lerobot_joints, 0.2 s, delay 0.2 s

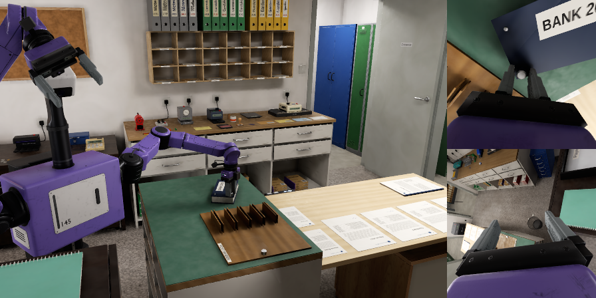R joints 149 24 107 65 42 141 14, 419 -128 676, 73 13 -67, -19 -90 -38, 94. L joints 69 120 92 84 76 89 117, 198 735 56, 0 0 -100, -2 100 0, 30. Torso joints 745. Base. Camera 1167 -564 782, -59 75 -30, 79 61 -1
{"right_j1.pos": 149.3, "right_j2.pos": 24.1, "right_j3.pos": 107.2, "right_j4.pos": 64.6, "right_j5.pos": 42.1, "right_j6.pos": 140.8, "right_j7.pos": 14.1, "right_grip.pos": 100, "left_j1.pos": 68.8, "left_j2.pos": 120.0, "left_j3.pos": 92.1, "left_j4.pos": 83.7, "left_j5.pos": 76.1, "left_j6.pos": 89.3, "left_j7.pos": 116.9, "left_grip.pos": 32, "t1.pos": 744.7, "forward.pos": 0.0, "left.pos": 0.0, "turn_left.pos": 0.0}

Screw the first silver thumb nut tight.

{"right_j1.pos": 149.4, "right_j2.pos": 23.9, "right_j3.pos": 107.1, "right_j4.pos": 64.2, "right_j5.pos": 42.1, "right_j6.pos": 140.7, "right_j7.pos": 14.0, "right_grip.pos": 100, "left_j1.pos": 67.8, "left_j2.pos": 120.0, "left_j3.pos": 92.6, "left_j4.pos": 83.5, "left_j5.pos": 76.9, "left_j6.pos": 88.8, "left_j7.pos": 104.3, "left_grip.pos": 9, "t1.pos": 743.7, "forward.pos": 0.0, "left.pos": 0.0, "turn_left.pos": 0.0}
